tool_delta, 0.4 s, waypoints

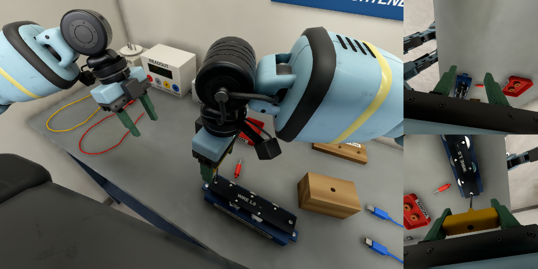R 35 334 207, 2 100 1, -55 2 -83, 75. L -143 326 314, 28 94 -18, 51 1 86, 54. Base. Camera 484, 0 76 65, 100 0 0

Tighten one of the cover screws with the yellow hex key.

R500500508500500488489 L500500500500500500500 B500500500
